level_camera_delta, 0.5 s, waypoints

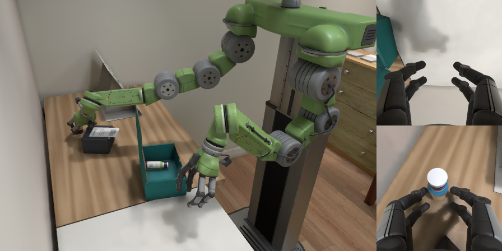R -486 736 1239, -44 77 47, 73 0 69, 43, tips 18 -30 147, 18 30 146, -18 29 147, -18 -29 146. L 20 623 672, -36 91 -19, 46 0 -89, 54, tips 18 35 147, 18 -35 146, -18 -35 146, -18 35 146. Base. Camera 773, 1 50 87, 100 -2 0

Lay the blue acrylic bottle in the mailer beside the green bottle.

R500500500500500501485t500508500i500492500m500492500r500506500 L500500500500500499501t500501500i500500500m500500500r500500500 B500500500
